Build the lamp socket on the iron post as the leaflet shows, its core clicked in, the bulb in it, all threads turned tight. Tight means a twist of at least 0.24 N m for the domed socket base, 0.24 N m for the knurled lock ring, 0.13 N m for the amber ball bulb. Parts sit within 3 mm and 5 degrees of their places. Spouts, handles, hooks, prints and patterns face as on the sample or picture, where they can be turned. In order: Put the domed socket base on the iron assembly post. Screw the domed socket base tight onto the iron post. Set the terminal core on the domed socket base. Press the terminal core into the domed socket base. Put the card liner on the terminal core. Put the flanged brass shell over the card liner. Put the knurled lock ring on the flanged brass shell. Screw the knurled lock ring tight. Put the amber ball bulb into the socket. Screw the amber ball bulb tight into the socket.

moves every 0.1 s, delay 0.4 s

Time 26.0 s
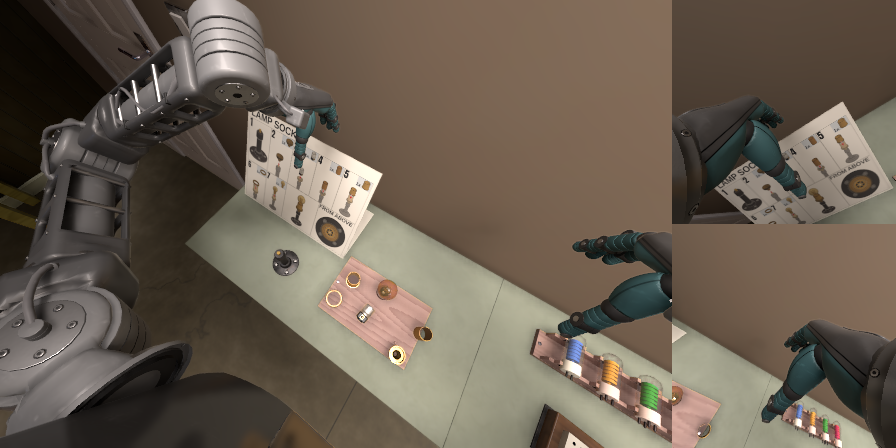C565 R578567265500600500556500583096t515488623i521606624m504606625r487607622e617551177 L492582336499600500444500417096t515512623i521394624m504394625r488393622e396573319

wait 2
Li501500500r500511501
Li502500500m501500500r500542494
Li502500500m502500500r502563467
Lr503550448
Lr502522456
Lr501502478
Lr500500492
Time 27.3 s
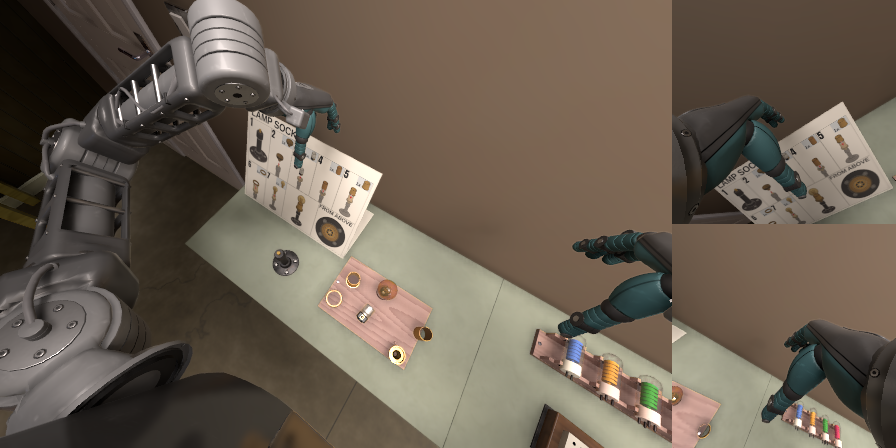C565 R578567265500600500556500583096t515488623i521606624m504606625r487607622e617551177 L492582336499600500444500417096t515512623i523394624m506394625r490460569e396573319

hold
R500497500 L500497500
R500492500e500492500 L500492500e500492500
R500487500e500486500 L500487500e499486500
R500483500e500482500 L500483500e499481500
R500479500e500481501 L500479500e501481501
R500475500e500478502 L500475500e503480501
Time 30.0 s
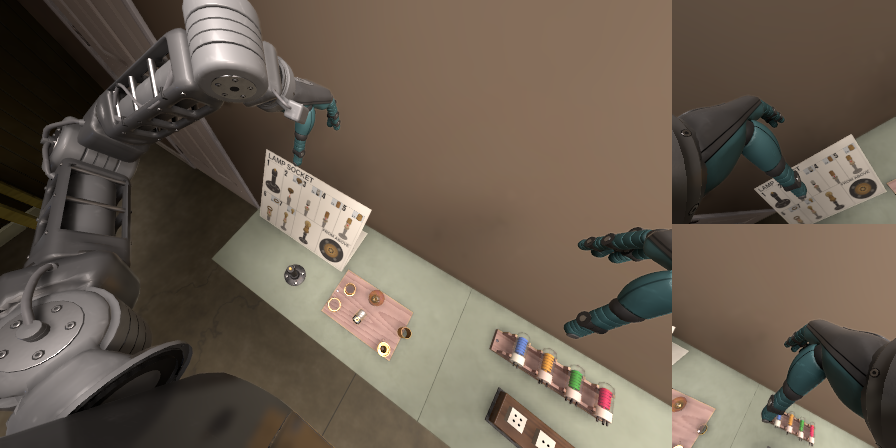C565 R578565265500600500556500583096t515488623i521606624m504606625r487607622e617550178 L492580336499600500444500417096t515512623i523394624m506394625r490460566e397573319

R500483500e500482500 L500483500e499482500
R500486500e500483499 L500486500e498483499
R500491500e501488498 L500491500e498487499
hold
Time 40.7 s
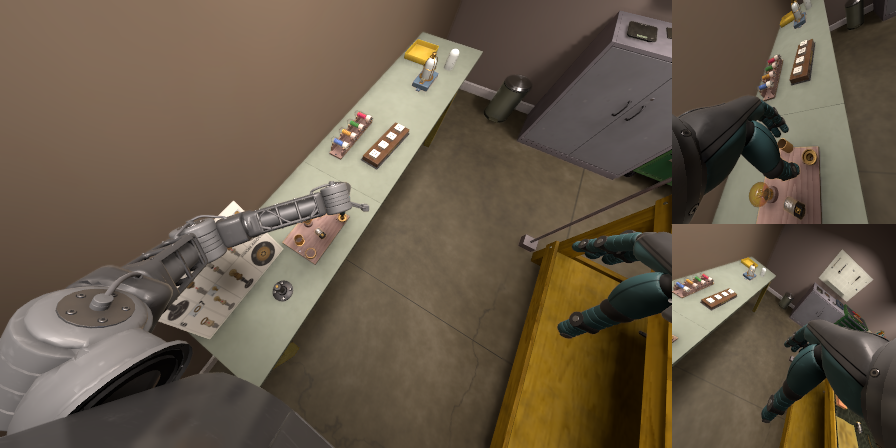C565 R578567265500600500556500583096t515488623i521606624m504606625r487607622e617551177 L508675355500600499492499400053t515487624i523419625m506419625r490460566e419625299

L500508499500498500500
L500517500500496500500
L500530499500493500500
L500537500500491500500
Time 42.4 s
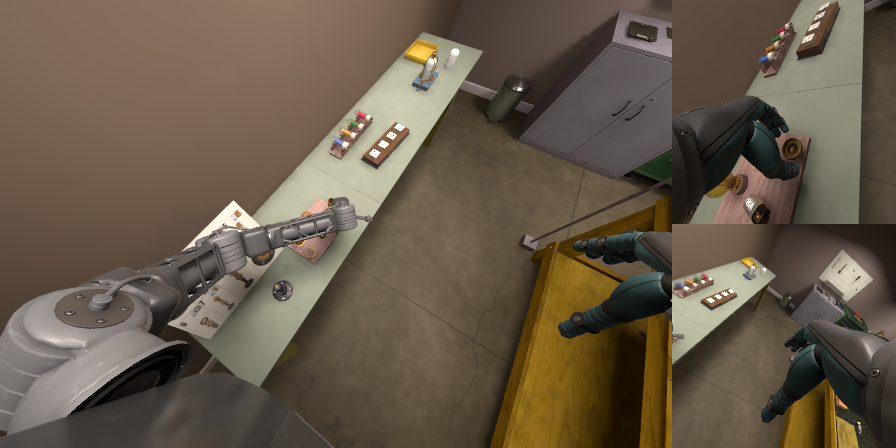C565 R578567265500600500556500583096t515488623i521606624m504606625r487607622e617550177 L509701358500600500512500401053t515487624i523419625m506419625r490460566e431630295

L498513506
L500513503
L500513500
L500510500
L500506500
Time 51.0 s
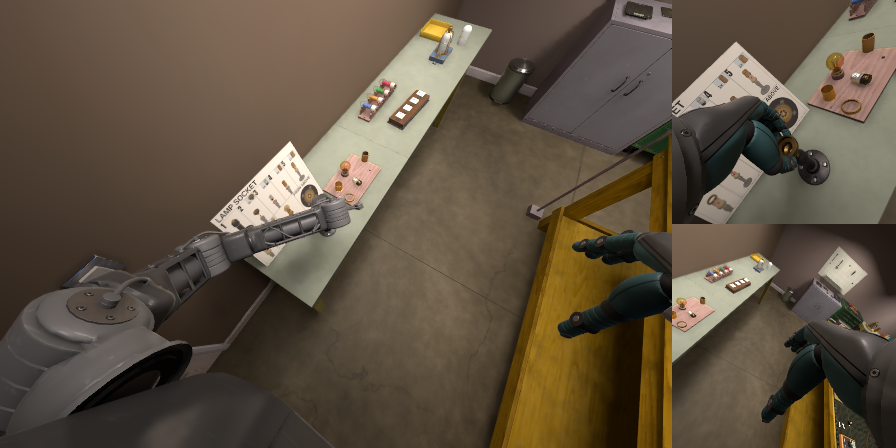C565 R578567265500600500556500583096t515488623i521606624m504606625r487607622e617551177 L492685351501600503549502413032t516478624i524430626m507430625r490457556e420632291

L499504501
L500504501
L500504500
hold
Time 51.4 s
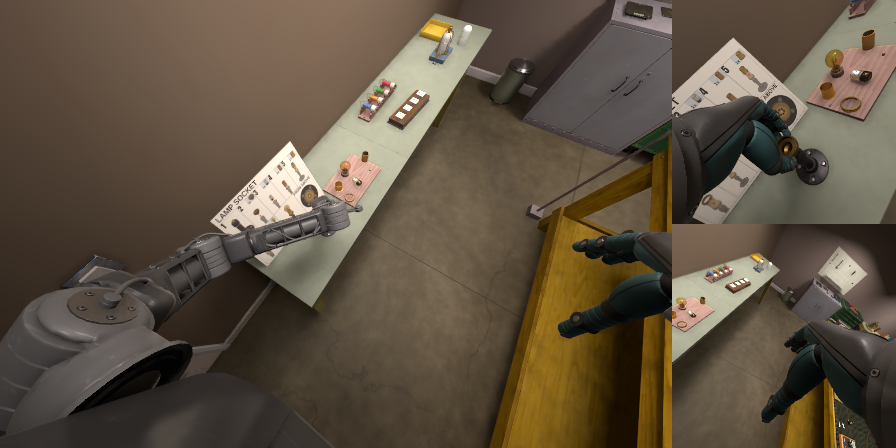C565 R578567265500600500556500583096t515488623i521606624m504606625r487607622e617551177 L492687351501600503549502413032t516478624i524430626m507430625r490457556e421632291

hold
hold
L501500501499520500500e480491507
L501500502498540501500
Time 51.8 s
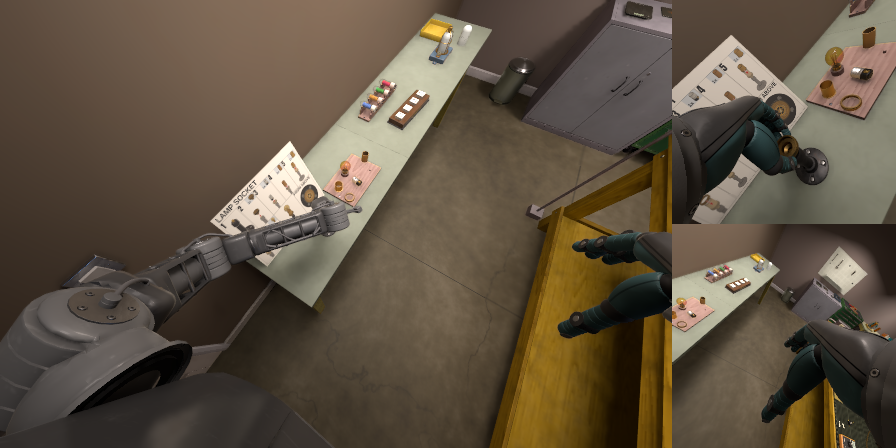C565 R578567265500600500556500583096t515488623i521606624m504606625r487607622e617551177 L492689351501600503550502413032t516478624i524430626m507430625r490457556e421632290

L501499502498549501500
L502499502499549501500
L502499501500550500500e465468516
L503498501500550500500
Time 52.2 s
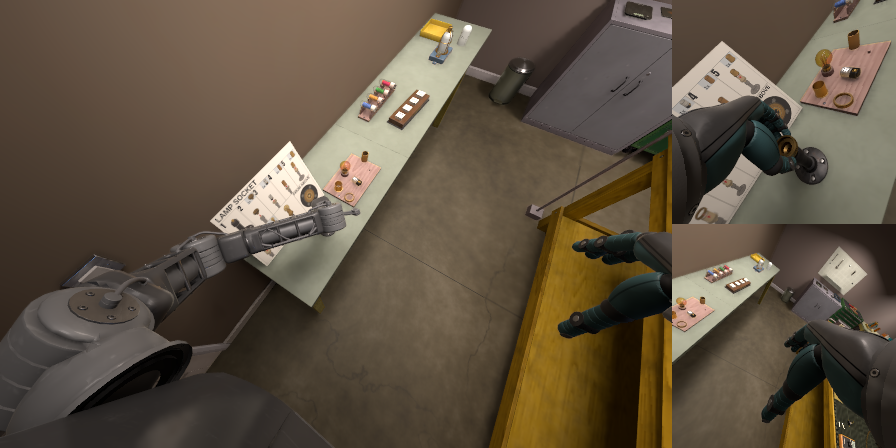C565 R577567265500600500556500583096t515488623i521606624m504606625r487607622e617550177 L492689351501600501524501403032t516478624i524431626m506430625r490457556e413629293

L503498501500548499500
L503498500500546499500
L504498500500541499500e495470522
L504498500500535499500e501473521
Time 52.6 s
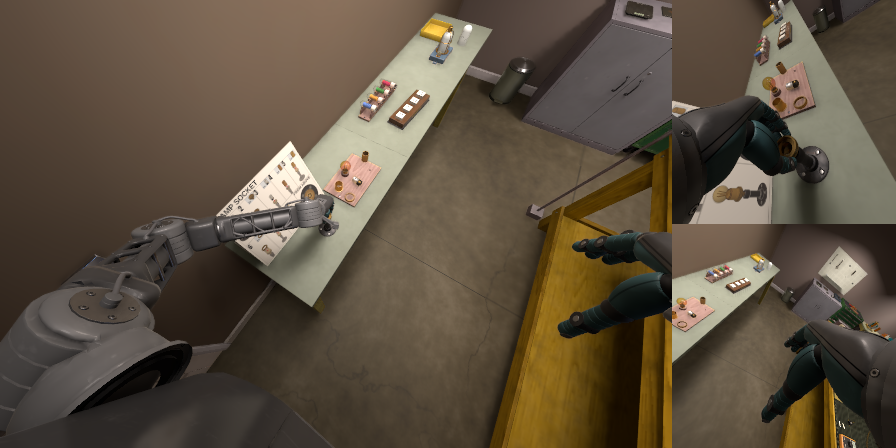C565 R577567265500600501556500583096t515488623i521606624m504606625r487607622e617551177 L492690351499600500455499411032t515478624i523431626m506431625r490457556e399617299

L504498500499531499500
L504497501499523499500i499510496m500508497
L504497501500512498500
hold
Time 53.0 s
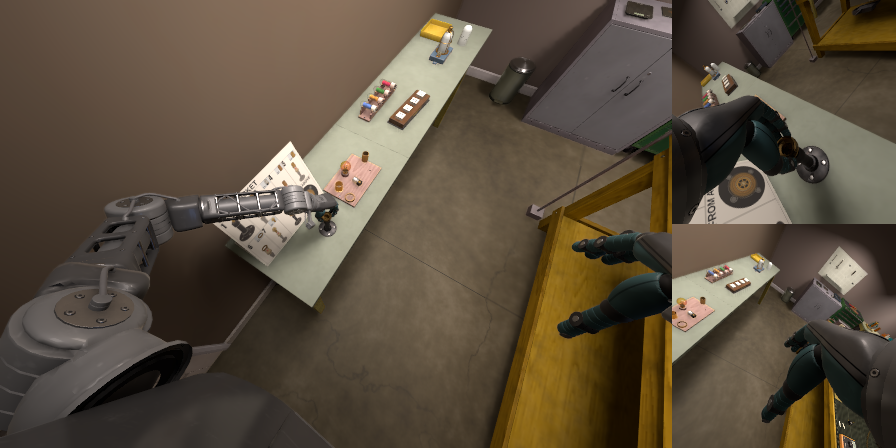C565 R577567265500600500556500583096t515488623i521606624m504606625r487607622e617550177 L492689351498600500416499446032t515479624i523432626m506431625r490457556e396607305

hold
hold
L504497500500512500500
L504497500500524500500e510496508
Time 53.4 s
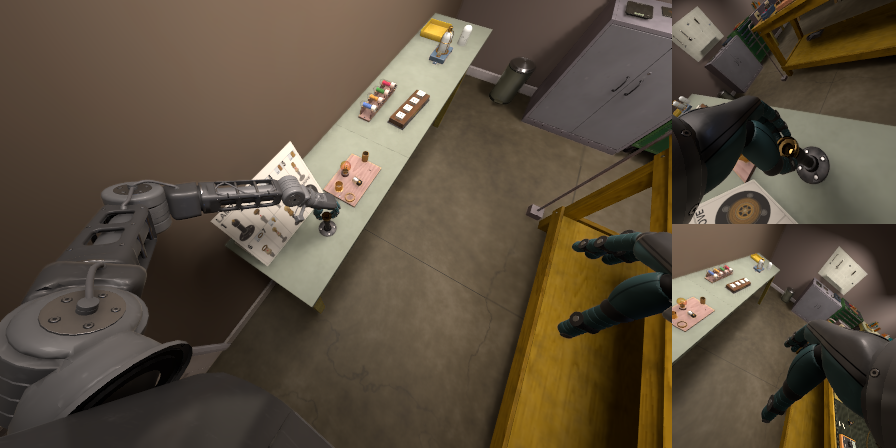C565 R577567265500600500556500583096t515488623i521606624m504606625r487607622e617550177 L492690351499600500405499470032t516479624i524432625m506431625r490457556e397602309

L504497500500530499500
L504498499500535499500
L504497499499541499500
L504497498499545499500
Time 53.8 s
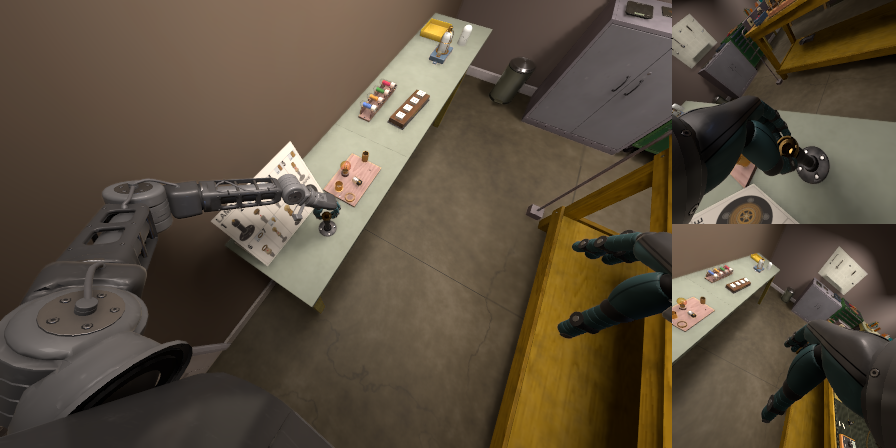C565 R577567265500600500556500583096t515488623i521606624m504606625r487607622e617550177 L492690351499600500402499480032t516479624i524432625m506431625r490457556e398602310

L504498498499547499500
L504498498500549499500
L504497497500549500500e550499512
L503498497499549500500
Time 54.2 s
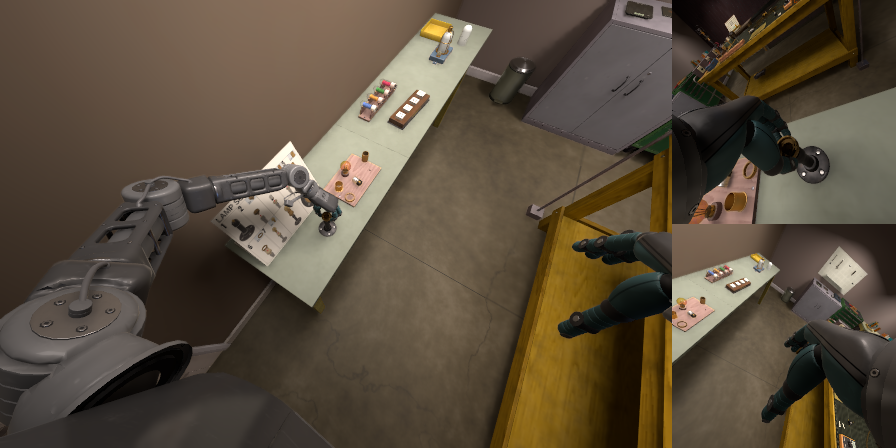C565 R577567265500600500556500583096t515488623i521606624m504606625r487607622e617550177 L492690351499600500405499532032t516479624i524432625m506431625r490457556e405604312

L503498497499549500500
L503497497499537500500t500477494i498510498m500507498
L503497497499518500500
hold
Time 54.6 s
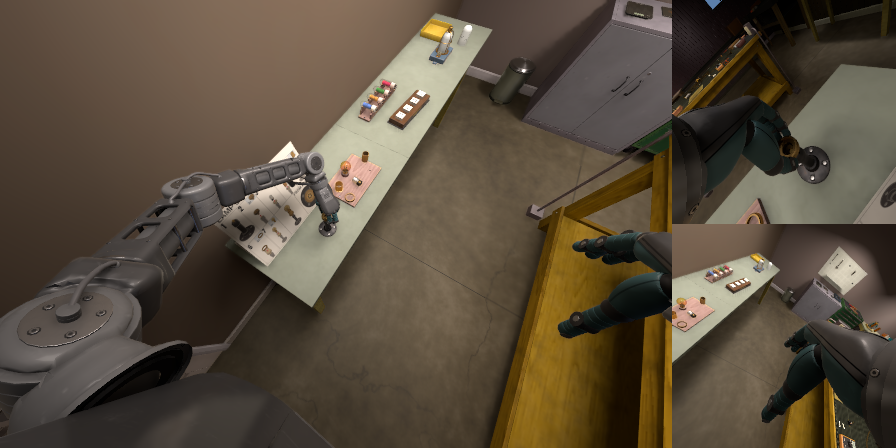C565 R577567265500600500556500583096t515488623i521606624m504606625r487607622e617550177 L492690351500600501455499589032t517479624i524432625m507432625r490457556e428606317

hold
L504498498500499501500t499483496i499507498m500505498
L503498499500496501500t499495499i500502499m500501499
L503498499499492500500t500501500i500499500m500499500
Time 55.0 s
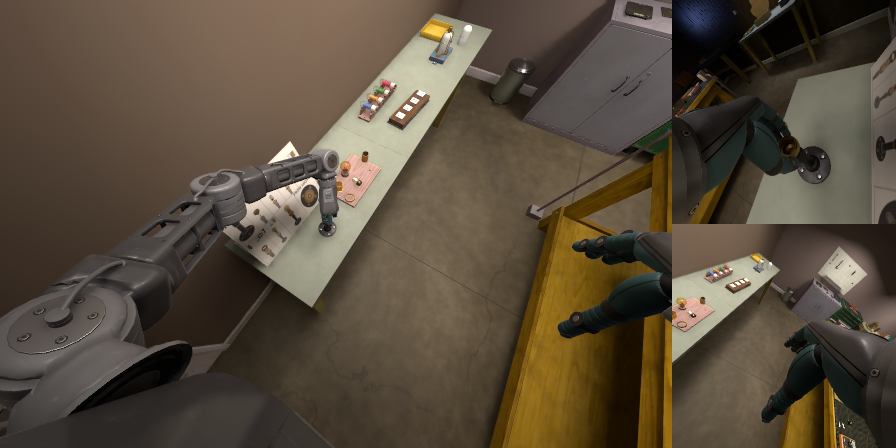C565 R577567265500600500556500583096t515488623i521606624m504606625r487607622e617550177 L491689351500600501486499599033t518479625i523432625m507432625r490457556e437605318

L503498499499485499500t500503500i500497500m500497500
L502499500500471500500t500505500i500494500m500493500
L500500500500457501500t498503499i500494500r500502504e454501496
L498500501500449500500r500503506
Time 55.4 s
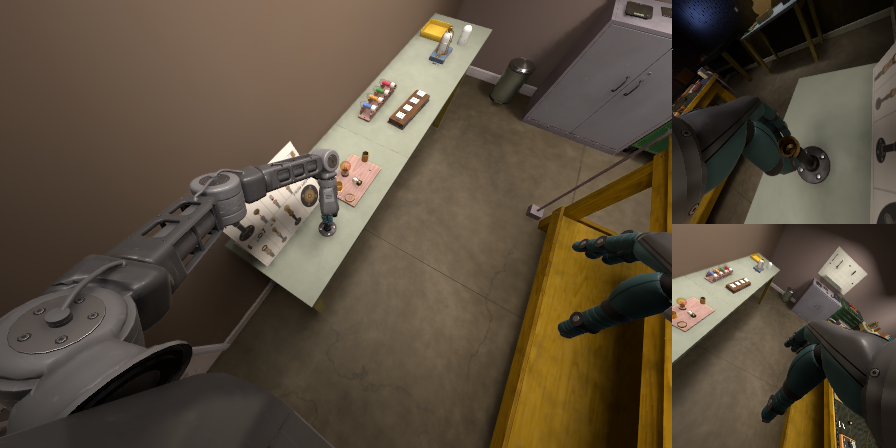C565 R577567265500600500556500583096t515488623i521606624m504606625r487607622e617550177 L492689351500600501481499598035t517481625i524431625m507431625r490457556e436605318

L498500501500447500500t498498500r500502507
L499500501499447500500r500501506e451494489
L500500500499449499500
L500499500500457499500
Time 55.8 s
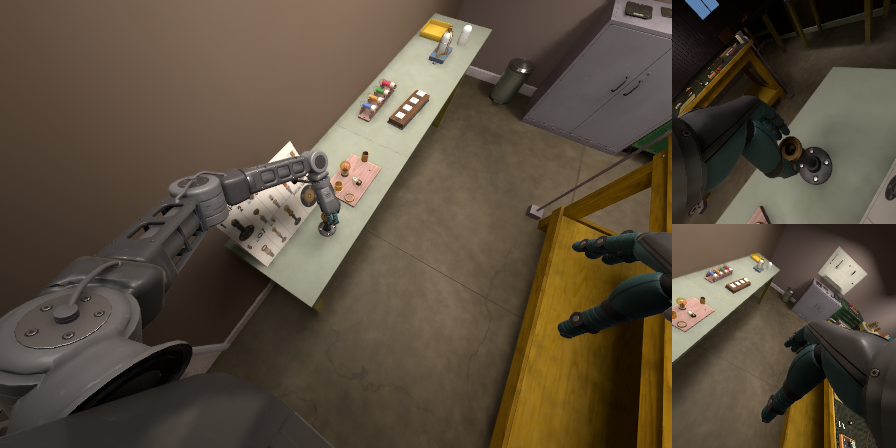C565 R577567265500600500556500583096t515488623i521606624m504606625r487607622e617550177 L492689351499600501440499580046t517485624i524425625m507425625r490458558e426606317

L500500499500464500500r500500501
L500500500500468500500
L500500500500470499500t500499500e486499493
L500501498500470499500e488511486
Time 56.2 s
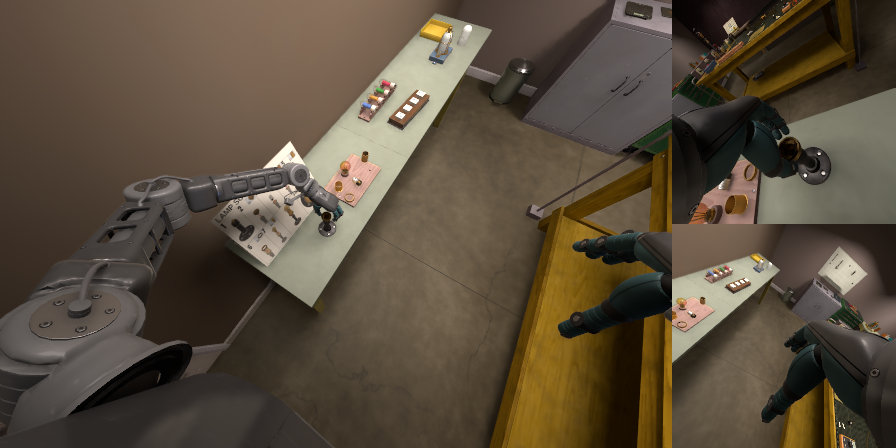C565 R578567265500600501556500583096t515488623i521606624m504606625r487607622e617550177 L492689351499600500402499519045t515484624i524424625m507424625r490460565e406604313

L500501498500469500500e490522480
L500501500500467500500e494531474
L499501501500462500500e500542465
L498501501500456500500
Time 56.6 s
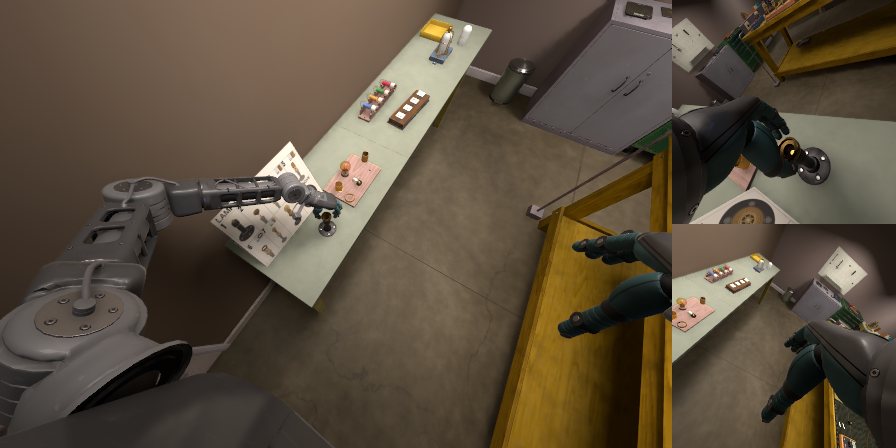C565 R577567265500600500556500583096t515488623i521606624m504606625r487607622e617551177 L492689351500600500404499473045t515483624i524424625m507424625r490460566e398601310

L497501501500451501500
L498500502500449501500
L500500500500448501500
L500501498500448501500
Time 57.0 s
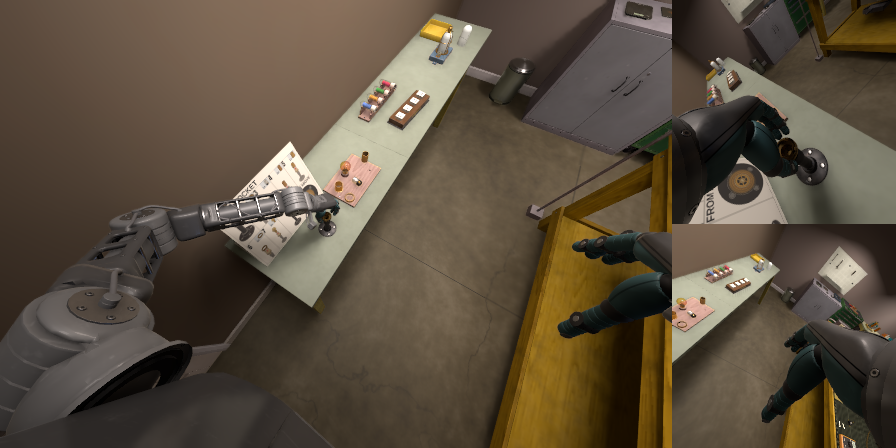C565 R577567265500600500556500583096t515488623i521606624m504606625r487607622e617551177 L493689350500600499428499430044t515483624i524424625m507424625r490460566e396613300

L501501498500447501500
L501501499500450502500
L502500498500467502500
hold
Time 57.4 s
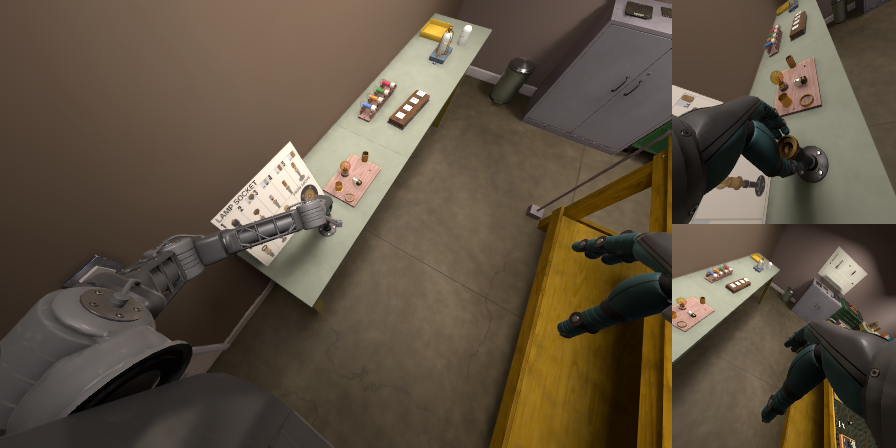C565 R577567265500600500556500583096t515488623i521606624m504606625r487607622e617551177 L492689351501600499493499400044t515483624i524424625m507424625r490460566e405629288

L500500500500498501500
hold
Lt500495500i500504500m499504500
L501500500500502500500m499505500
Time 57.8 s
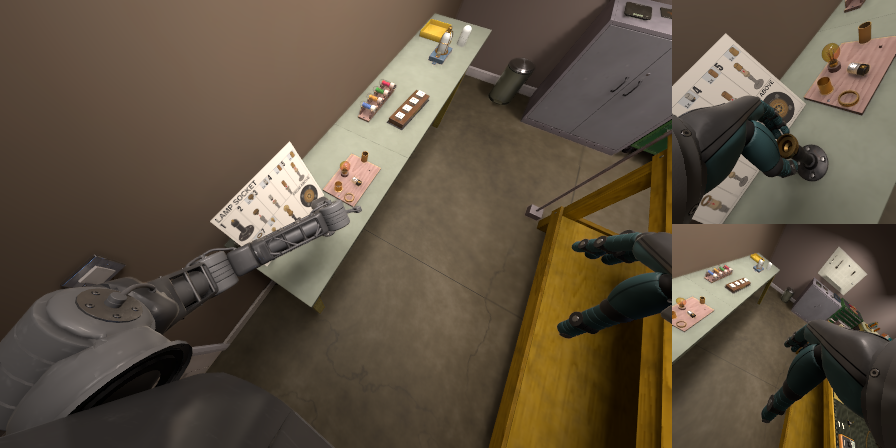C565 R578567265500600500556500583096t515488623i521606624m504606625r487607622e617551177 L492689351501600500549500413044t515483624i524424625m507424625r490460566e424638282

L501500500500504500500t500495500i500504500
L501500499500508500500t500496500i500499500m500499500
L501500499500514500500t500500499i501500500m501500500
L501500500500528500500t501493499i500504500m500505499r500500499e470490508
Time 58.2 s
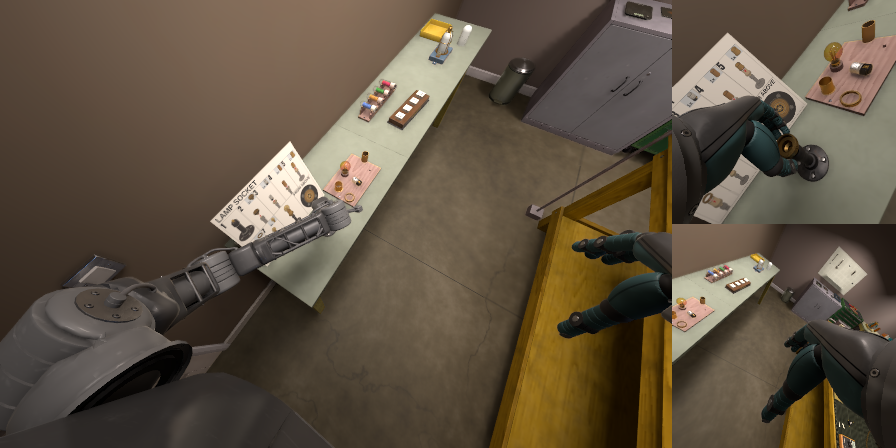C565 R577567265500600500556500583096t515488623i521606624m504606625r487607622e617551177 L492689351500600500549500413040t515480624i524426625m506426625r490460566e426638282

L501500501500542499500t501485497i499509499m500509498r500500497
L500500501500550499500t502479495i499511498m500512497
L501500500500552499500i499509498m500510497r500500497e455470520
L501500500500552499500t502478494i499510498m500512497r500500497
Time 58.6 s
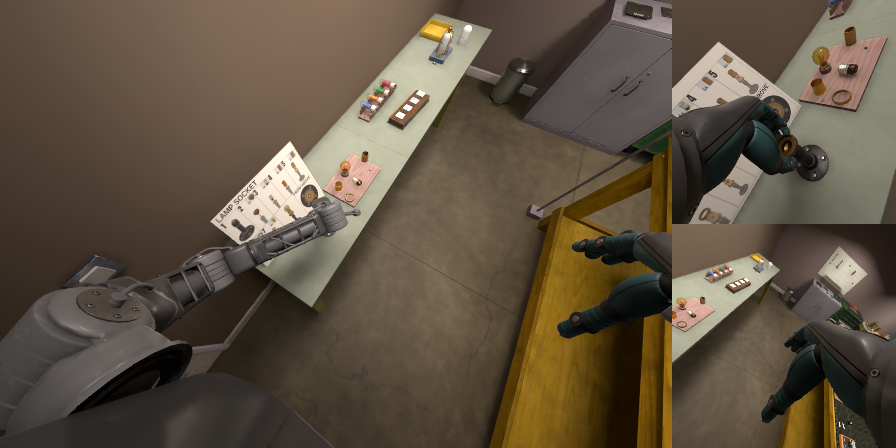C565 R578567265500600500556500583096t515488623i521606624m504606625r487607622e617551177 L492689351500600500534500406037t515478624i524426625m506426625r490460566e422637282

L501500500500551499500t502481495i499509498m500510497
L502500500500546499500t502484496i499507499m500509498r500500497
L502499499500540499500t502481495i499508498m500510497r500499497e491467528
L502500499499537499500t502479494
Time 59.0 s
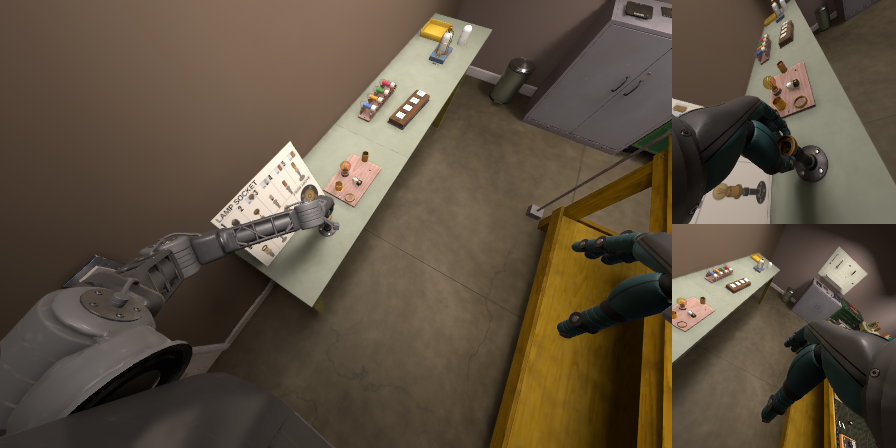C565 R577567265500600500556500583096t515488623i521606624m504606625r487607622e617551177 L492689350499600500464500407033t515476624i524429625m506428625r490460562e404628289

L502500500499535499500t502481495m500509497r500499498
L502499500500533499500t502484496i499505499m500507498r500499498
L502499500500532500500t502480495i499507499m500509498
L502499499499535500500t502478494i499508498m500510497r500499499
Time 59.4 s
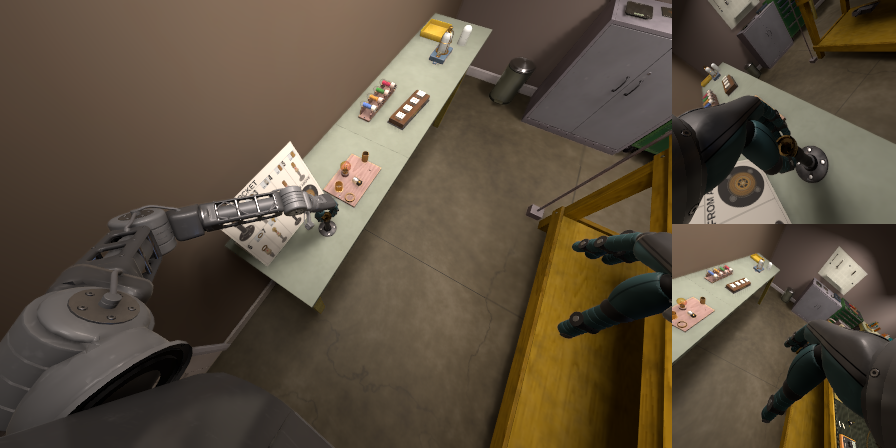C565 R577567265500600501556500583096t515488623i521606624m504606625r487607622e617550177 L492689350499600500412499452033t515477624i524429625m506429625r490459558e395610302

L503499499499539499500t501477494i499509498r500499499
L503499499499542499500
L503499498499546499500
L503499498500550500500
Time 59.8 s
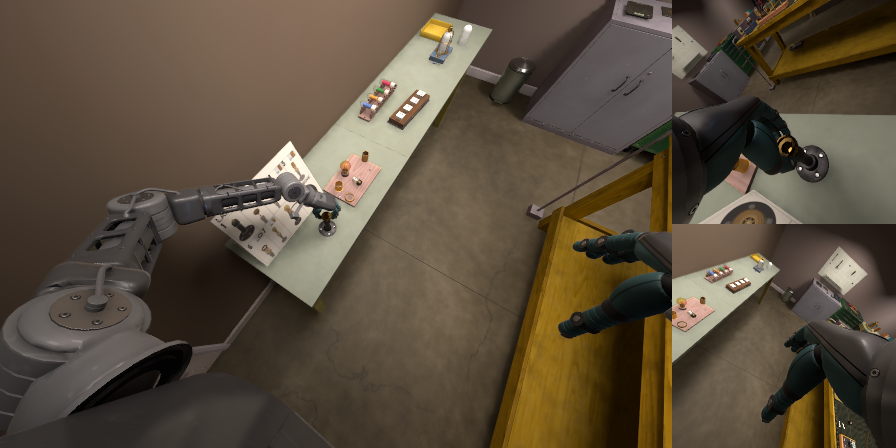C565 R577567265500600500556500583096t515488623i521606624m504606625r487607622e617550177 L491689351499600501400499491033t516477624i524429625m506429625r490458556e398606307

L503499498500553500500
L503499498499553500500
L503499497499553500500
L503499497499547501500
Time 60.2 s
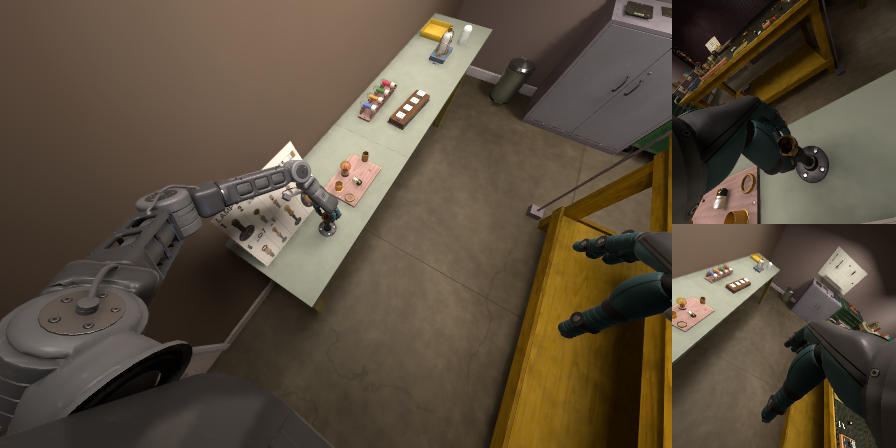C565 R577567265500600500556500583096t515488623i521606624m504606625r487607622e617550177 L491689351500600501414499551033t516477624i524429625m506429625r490457555e409609310

L503499497499528501500
hold
L502499497
L503499497499501501500t499478494
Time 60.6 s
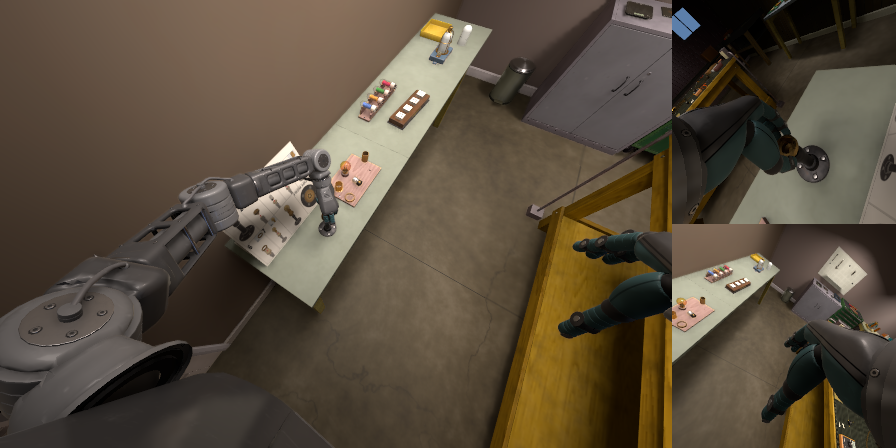C565 R577567265500600500556500583096t515488623i521606624m504606625r487607622e617550177 L491689351501600501471499596033t516477624i524429625m506429625r490457555e430609315

hold
hold
L502499498500498500500t499485496i499506499m500506498
L501499498500496500500t500496500i500501500m500502500
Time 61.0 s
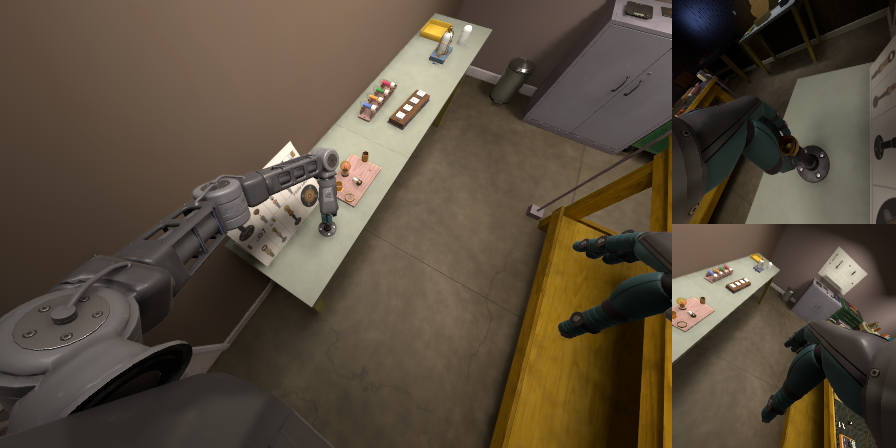C565 R577567265500600500556500583096t515488623i521606624m504606625r487607622e617550177 L491689352500600501486499599033t517477624i524429625m506429625r490457555e438608316

L501499499499492500500t500502500i500499500m500499500e493499501
L501499500499486500500t501504500i500496500m500497500
L500500500500471500500t501504500i500495500m500495500
L498501499500456501500m500496500
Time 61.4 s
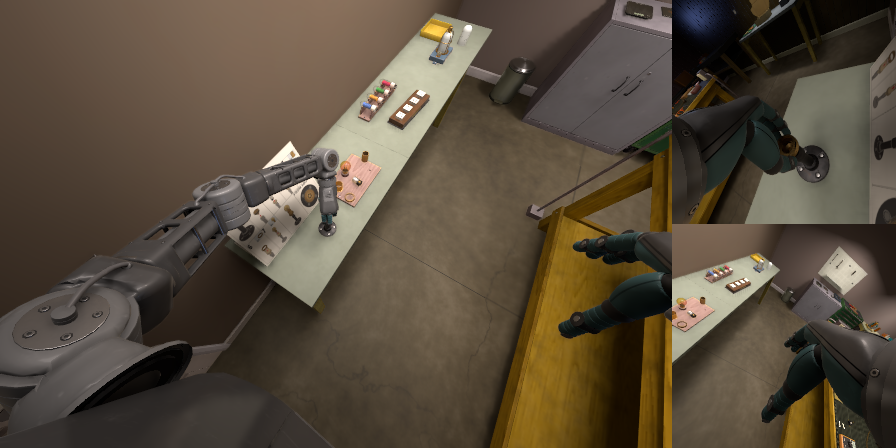C565 R577567265500600500556500583096t515488623i521606624m504606625r487607622e617550177 L491689352500600501485499599033t516477624i524429625m506429625r490457555e438608316

L497501499499449501500t500502500i500499500r500501503
L499500500499448500500t499501500r500503506e447501487
L500500500500448500500i499500500r500502508
L499500499500448500500
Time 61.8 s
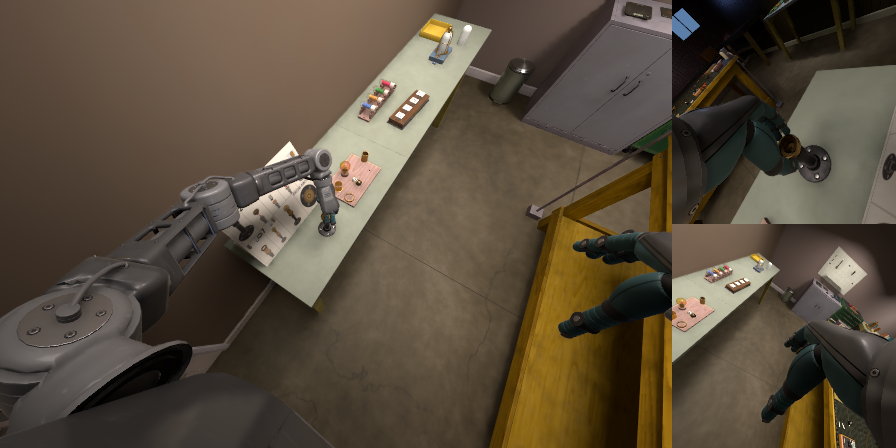C565 R578567265500600500556500583096t515488623i521606624m504606625r487607622e617550177 L492689352500600501455499589042t517481625i524424625m506425626r490457555e431609316

L500501498500454499500t499500500r500500504
L500501499500460499500r500500503
L500500499500463500500e480500488
L500500498500464500500e485513481
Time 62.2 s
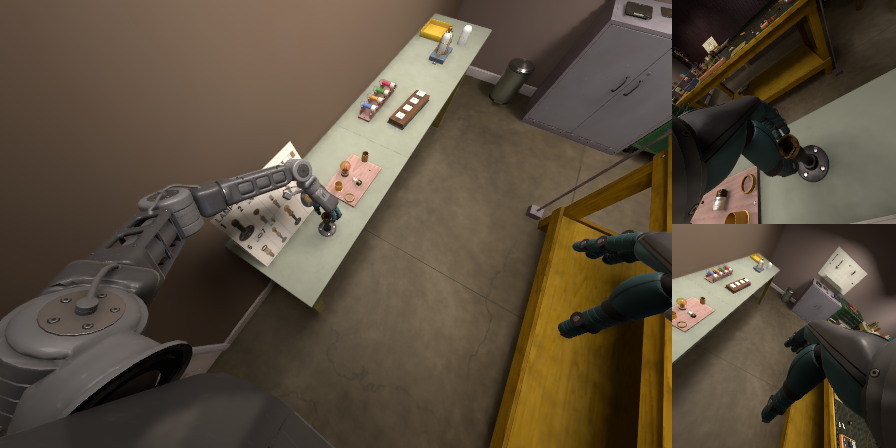C565 R577567265500600501556500583096t515488623i521606624m504606625r487607622e617550177 L491689351498600500406498535044t516483625i524424625m506424626r490460562e410610310

L501500498500464499500e491526472
L501501499500463500500e498535465
L500501500500459500500
L499501500500455501500
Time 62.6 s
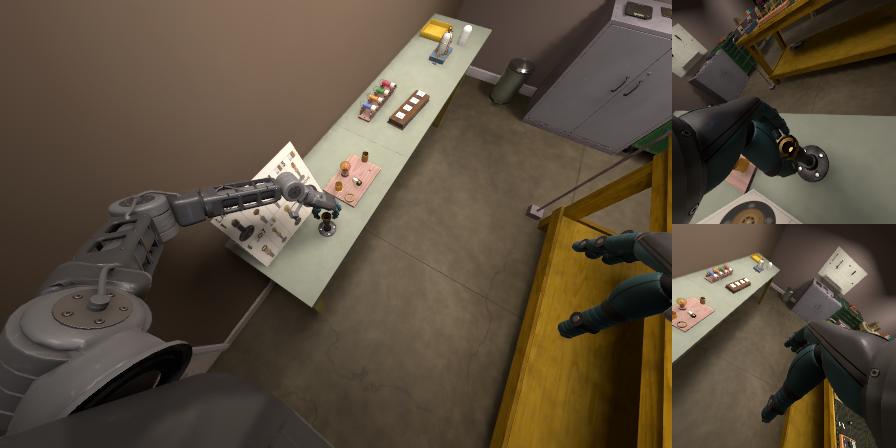C565 R577567265500600501556500583096t515488623i521606624m504606625r487607622e617551177 L491689351499600500402499478044t515483625i523424625m506424626r490460566e398608306

L499500500500452501500
L500500500500449501500
L501501500500448501500
L501500500500447501500
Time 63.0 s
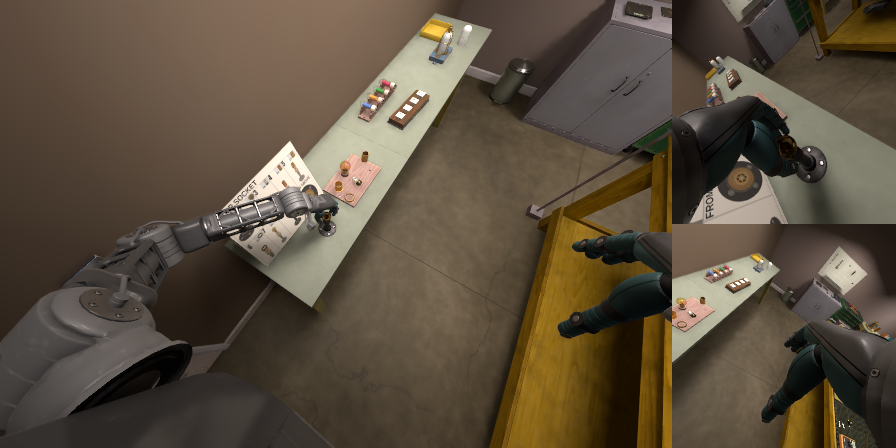C565 R578567265500600500556500583096t515488623i521606624m504606625r487607622e617551177 L492689350500600499429499430044t515483625i523424625m506424626r490460566e396620293

L502500499500447502500
L502500499500450502500
L503500498500467501500
hold
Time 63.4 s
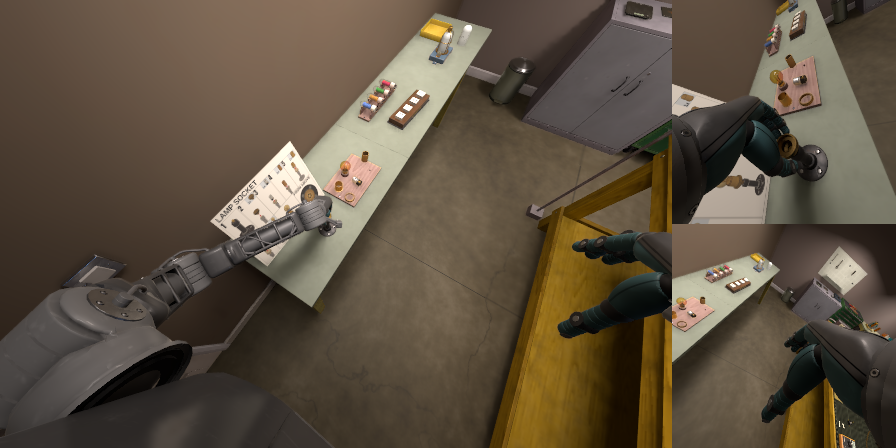C565 R577567265500600500556500583096t515488623i521606624m504606625r487607622e617550177 L492689351501600499493499400044t515483625i523424625m506424626r490460566e409635280

hold
L500501500499500501500
L501500500
hold
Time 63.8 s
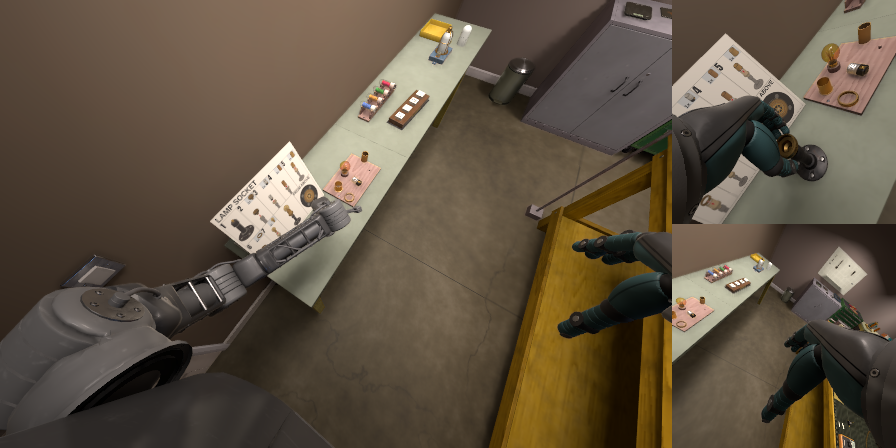C565 R578567265500600500556500583096t515488623i521606624m504606625r487607622e617551177 L492689351501600500549500413044t515483625i523424625m506424626r490460566e430641274

hold
hold
hold
L501500501
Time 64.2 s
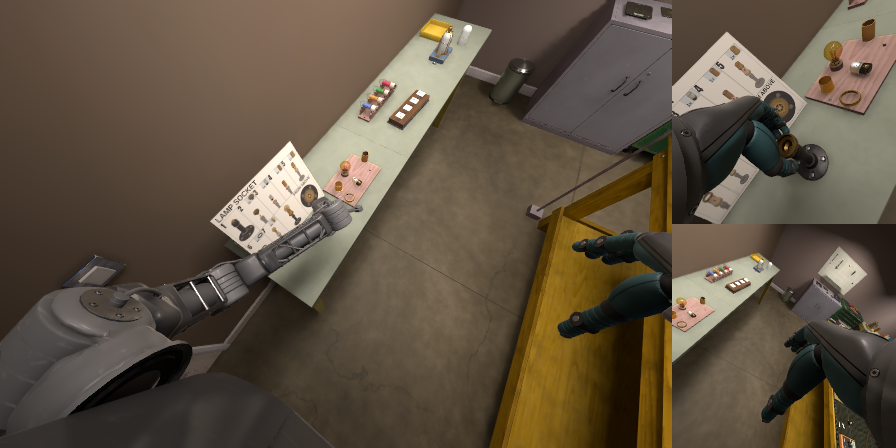C565 R577567265500600500556500583096t515488623i521606624m504606625r487607622e617551177 L492689351500600499549499413044t515483625i523424625m506424626r490460566e431641274

hold
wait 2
L500500500500502500500t500494500i500505500m500505500
L500500501500504500500m500506500
L500501500500508500500t500494500i500505500m500506500
